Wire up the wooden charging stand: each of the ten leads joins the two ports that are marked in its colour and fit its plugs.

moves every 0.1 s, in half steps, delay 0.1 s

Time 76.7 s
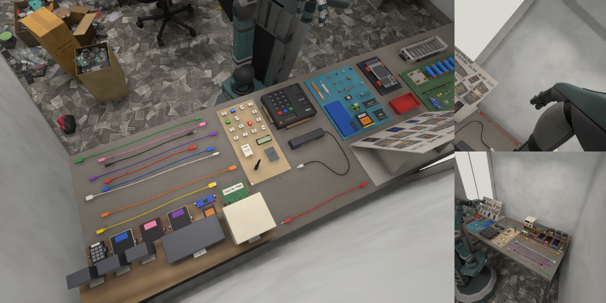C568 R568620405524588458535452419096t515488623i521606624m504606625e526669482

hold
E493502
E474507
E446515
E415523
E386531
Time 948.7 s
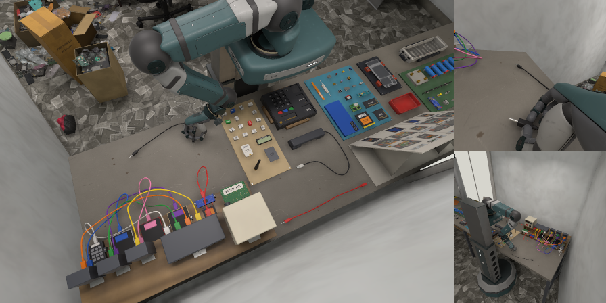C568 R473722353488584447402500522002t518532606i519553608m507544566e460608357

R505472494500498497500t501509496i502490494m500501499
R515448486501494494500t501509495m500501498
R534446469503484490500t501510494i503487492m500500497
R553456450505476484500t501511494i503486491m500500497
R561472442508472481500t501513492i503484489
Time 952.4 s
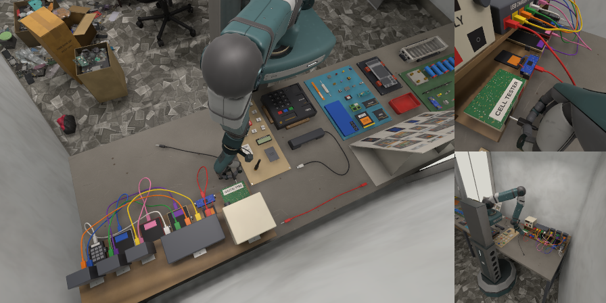C568 R514714311545586476413537468001t519533607i519553609m507545562e507573316

R500498500494500502500
R502498499
R502500496
hold
R502500496
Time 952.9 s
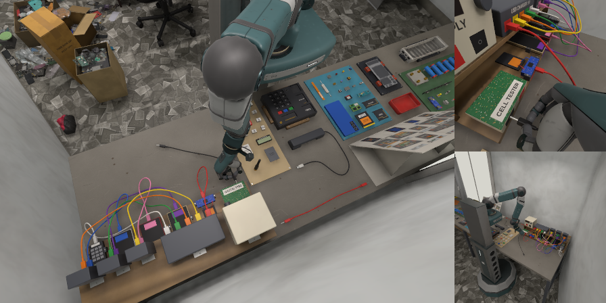C568 R515713311545586474412536467001t519533607i519553609m507545562e507574316

hold
hold
R500500500
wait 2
R500500497
R504500495
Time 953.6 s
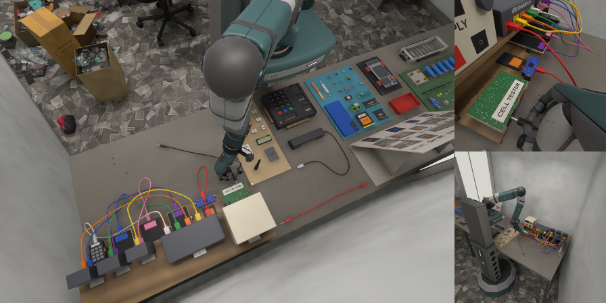C568 R515714310545586474413536467001t519533607i519553609m507545562e507574316

R504500492
R503500490499500498500t499512492i503485489
R503500490t500514491i504483487
R503500490t501516489i505481485
R502500493t501518488i505479483
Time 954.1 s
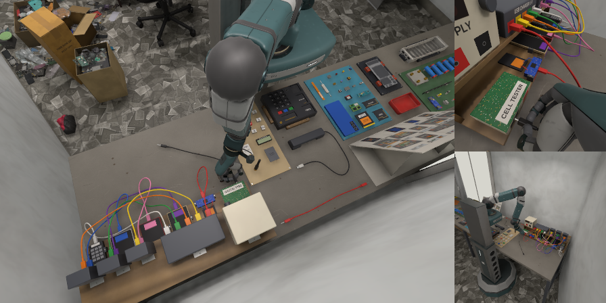C568 R516714309545585474413537467001t517534607i519554609m507545562e508574315

R502500496500500500500t502520486i505477481
R500500497t502521485i506477480
hold
hold
R501500494
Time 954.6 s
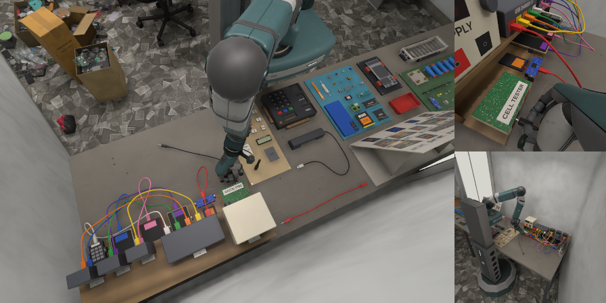C568 R516714309546585474413537468001t517534607i519554609m507545562e509574315

R501500494500500500500
R501500492
hold
R501500492
hold
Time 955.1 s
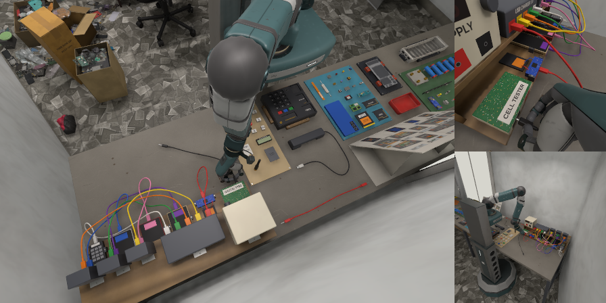C568 R516714308546585474413537468000t517534607i519554610m507545562e509574315

hold
hold
R500500490
hold
R500500490500500500500
hold
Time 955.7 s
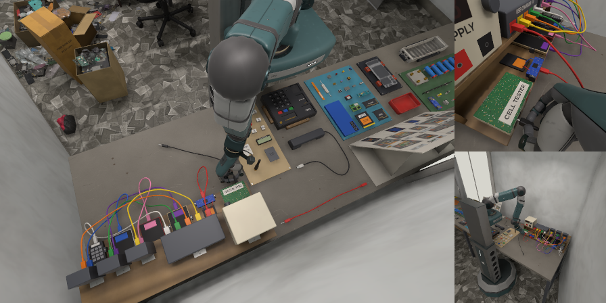C568 R516714308546585474413537468000t516534607i519554610m507545562e509574315

hold
hold
hold
R499500496
hold
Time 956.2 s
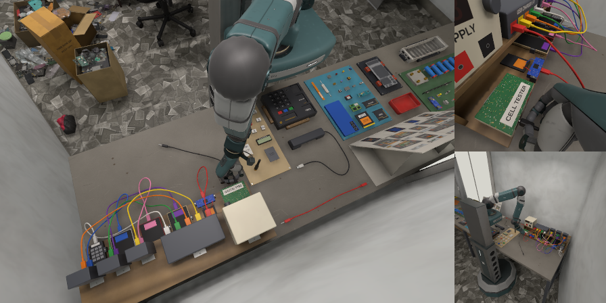C568 R516713307546585474413537468000t516534607i519554610m507545562e509573315

hold
hold
hold
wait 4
Rt505520486
hold
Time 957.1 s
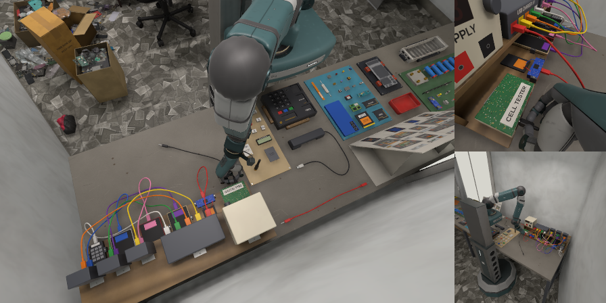C568 R516713307546585474413537468000t516534607i519554610m507545562e509573315

hold
hold
hold
hold
hold
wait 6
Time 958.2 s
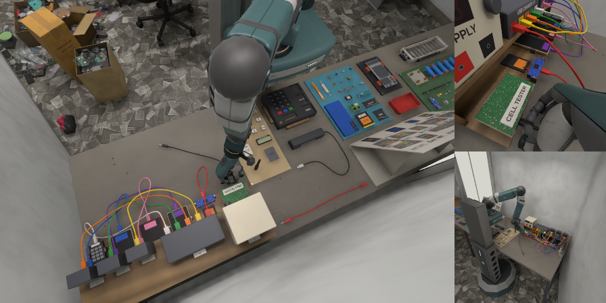C568 R516713307546585474413537468000t517534607i519554610m507545562e509573315

hold
hold
hold
hold
hold
hold
hold
hold
hold
Ri506476478
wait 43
R503498500t503517491i505480483
R506498501t501507497i502491495
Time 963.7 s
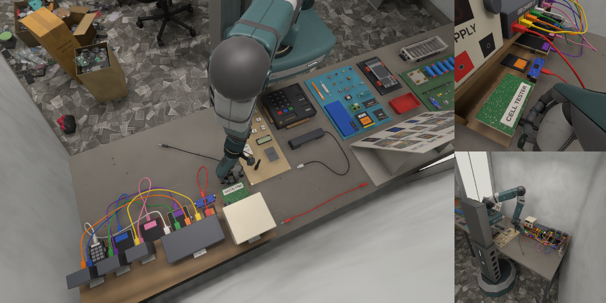C568 R516713307546585474413537468000t518534607i519554610m507545562e510573315

R504498502t500499500i500501500
R504494502t500497500i500503500
R502470509t500494501i498504500
R504444515498498501500t500493501i498509498m500499505
R519426516498490504500t500499499i499506496m500499506
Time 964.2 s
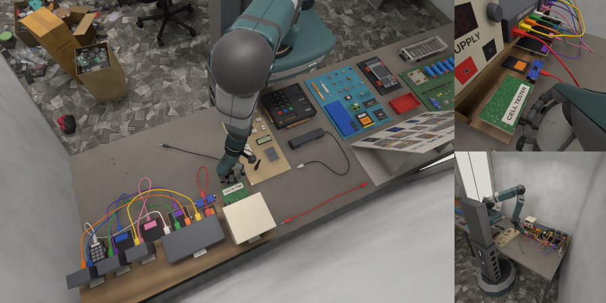C568 R517707309546585473413537467008t518529608i518560610m507545563e511567317

R538418504496480505500i499504497m499501507
R548422481498472507500i500500499m499500506
R551430462498468507500i500498500m500500506
R561452462496466505500m500500502
R574476472496466505500m500500502
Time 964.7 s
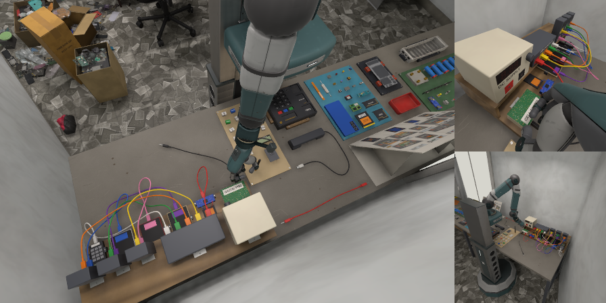C568 R529688304546587483422530445008t518531606i518563608m506544573e525547326

R581492482496464505500m500500502
R584498492496464505500m500500502
R582502503495466504500m500500501
R583504510495466504500
R581508514495464504500
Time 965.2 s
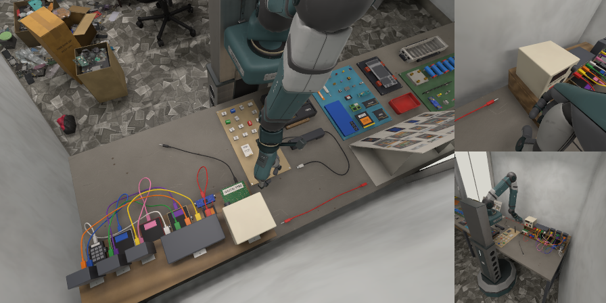C568 R550688304545589495443524422008t518531606i518563608m506544574e541547324

R581508514494464505500
R582508506494464505500
R584510495495466504500
R586510488494466505500
R589510488494464505500
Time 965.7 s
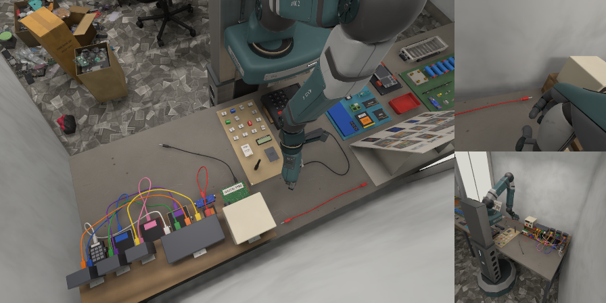C568 R572691304541591504471517406008t518531606i518563608m506544574e557551324

R592510493492466503500
R595508494492466503500
R596508495491466504500
R599510498491466504500
R600512500491466504500
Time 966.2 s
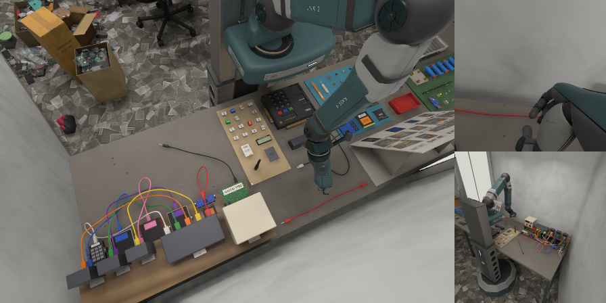C568 R596694302534594510503509400008t518531606i518563608m506544574e573555328

R602510503490466503500
R599510508490468503500
R593508508491470502500
R580508507491476502500
R563506508494482502500
